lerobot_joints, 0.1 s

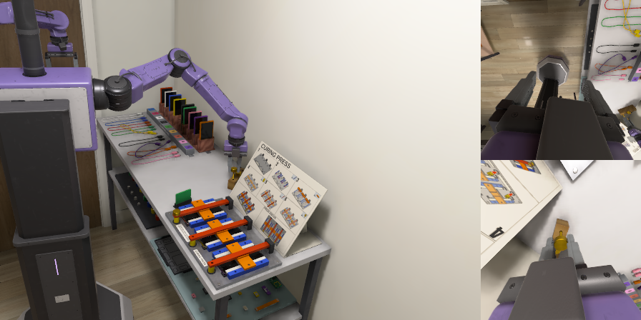R joints 115 49 -71 93 88 -60 80, 63 -701 87, -1 -1 -100, 30 96 -1, 26. L joints 142 -13 38 67 12 -90 67, 515 -46 374, 0 0 -100, 0 -100 0, 94. Torso joints 829. Base. Camera -1299 -196 923, 82 -32 -48, -32 -94 9
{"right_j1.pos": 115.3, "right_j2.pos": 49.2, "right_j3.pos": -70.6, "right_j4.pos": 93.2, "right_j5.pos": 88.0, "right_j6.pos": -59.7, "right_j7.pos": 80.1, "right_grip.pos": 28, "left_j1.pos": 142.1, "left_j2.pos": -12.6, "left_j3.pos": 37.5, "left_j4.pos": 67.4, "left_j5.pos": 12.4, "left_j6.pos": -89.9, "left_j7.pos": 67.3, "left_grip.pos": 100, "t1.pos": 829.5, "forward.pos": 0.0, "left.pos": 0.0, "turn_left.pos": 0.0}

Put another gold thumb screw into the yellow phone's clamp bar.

{"right_j1.pos": 118.7, "right_j2.pos": 46.8, "right_j3.pos": -76.5, "right_j4.pos": 97.3, "right_j5.pos": 89.0, "right_j6.pos": -63.6, "right_j7.pos": 74.6, "right_grip.pos": 0, "left_j1.pos": 142.2, "left_j2.pos": -12.6, "left_j3.pos": 37.6, "left_j4.pos": 67.5, "left_j5.pos": 12.4, "left_j6.pos": -89.9, "left_j7.pos": 67.3, "left_grip.pos": 100, "t1.pos": 829.3, "forward.pos": 0.0, "left.pos": 0.0, "turn_left.pos": 0.0}
